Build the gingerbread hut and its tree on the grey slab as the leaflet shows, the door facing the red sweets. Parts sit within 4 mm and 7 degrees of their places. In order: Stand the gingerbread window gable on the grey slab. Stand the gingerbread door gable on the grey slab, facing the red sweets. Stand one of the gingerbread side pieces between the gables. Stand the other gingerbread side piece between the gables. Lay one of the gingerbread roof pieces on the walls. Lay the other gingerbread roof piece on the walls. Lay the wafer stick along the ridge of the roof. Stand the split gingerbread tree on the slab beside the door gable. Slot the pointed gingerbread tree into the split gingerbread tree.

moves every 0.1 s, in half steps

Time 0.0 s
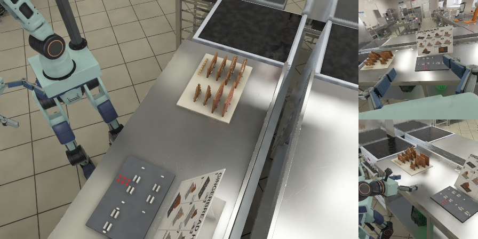C555 R377688392591533474475493404138e350610468

hold
B501502504
B504506514
B507512528
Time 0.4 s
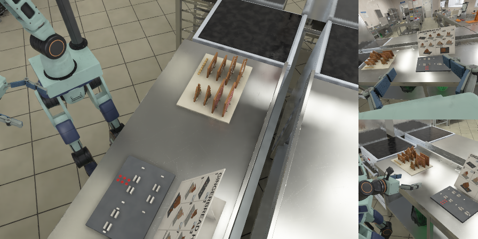C555 R382688392591533476477493403138e352610468

B510518542
B513523553
B515527561
B516529568
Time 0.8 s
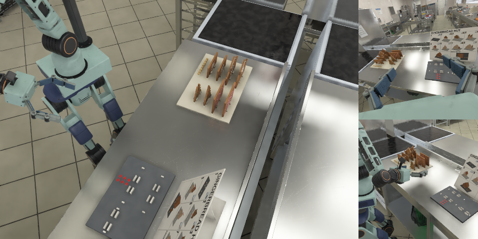C555 R406688398594533490492493401138e367610468

B517530571
B517531571
B516531570
B515528565
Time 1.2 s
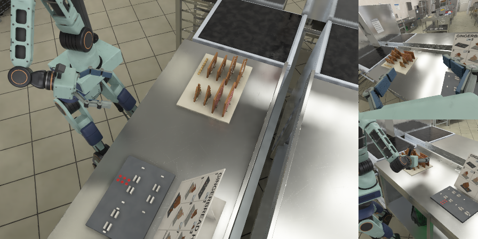C555 R445688415593534513516493402138e387610473

B513524557
B511520546
B508515534
B505509521
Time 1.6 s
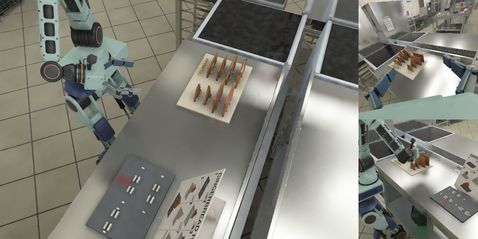C555 R463688428591534525529493405138e399610479

B502503509
hold
hold
hold
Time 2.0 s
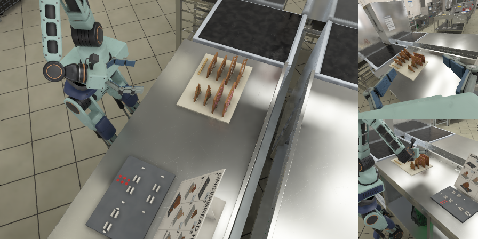C555 R463688428591533525529493405138e400610479

hold
R516506510499496502496
R535512521499492504487
R559520535498488509500
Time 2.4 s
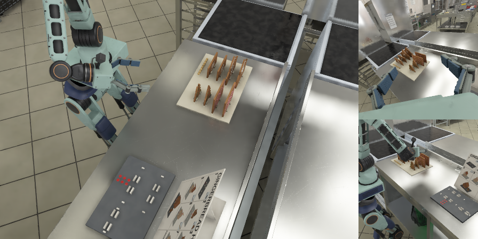C555 R467690431589535528533493406131e401610479

R573526543497484511485
R582528548497482511500
R584530550497484511487
R584530550495484512500
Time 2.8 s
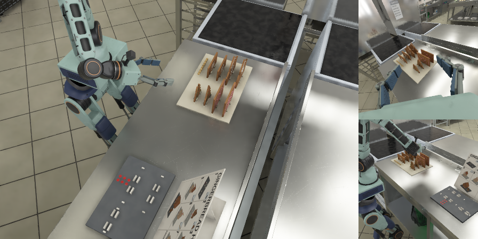C555 R485696441582543539545494411111e405610478

R584530550495482512486
R584530550495482512500
R587530551493482512486
R586530549493482511500
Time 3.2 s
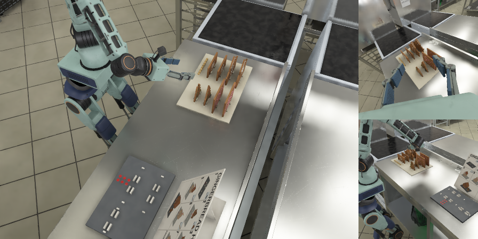C555 R504703453571552548558496419091e412612473

R586530549493482511487
R586532549493484511500
R587532551491484511487
R583530548490484509500
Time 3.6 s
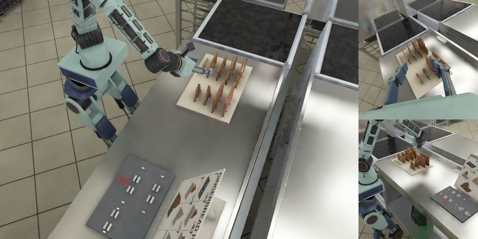C555 R525710466557561555571498429069e423616466

R583530548492484509488
R583530548492484509500
R583530548490484507489
R581530547490484507500
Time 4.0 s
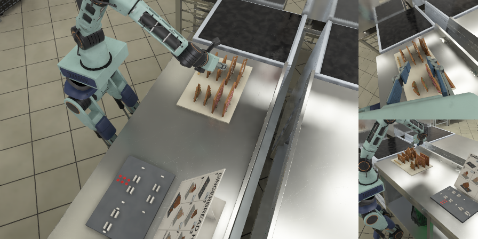C555 R541716475546567557579499438055e439624463

R576528544492484507489
R575528542491486505500
R575528542491488505490
R572528543491486505500
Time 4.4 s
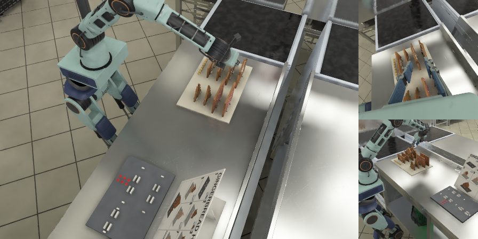C555 R560723486534574558586500450036e456635464

R567530542491486505492
R563530542493488504500
R558528539492490502497
R547524532494494502500
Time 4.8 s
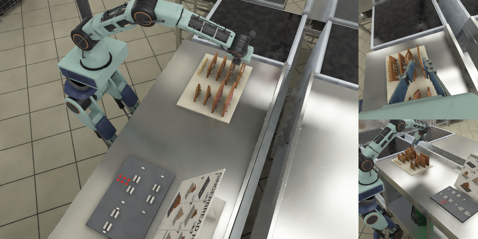C555 R574729495525579556591501458028e471649470

R530520522496496501500
R514512512
R506504505
hold
R500500500
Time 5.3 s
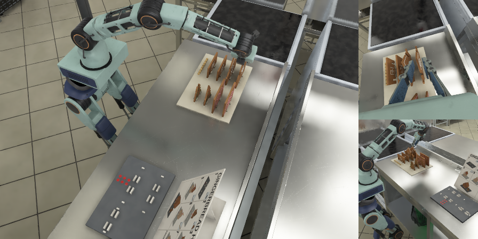C555 R577732497524579556591500459028e476654472

hold
hold
hold
R500514506502500499500
R498530515
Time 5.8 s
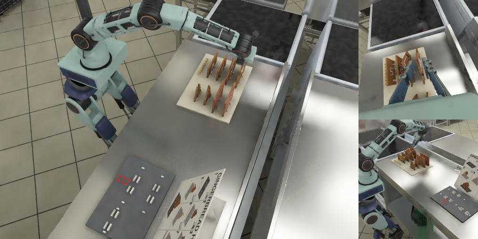C555 R576734498525579556591500459028e476654472

R502540520502502499500
R505540524
R509536522
R508532520
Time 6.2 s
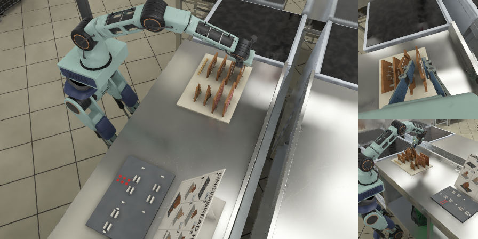C555 R578742504525578557591501459028e478657473

R505516511
R503506503
hold
hold
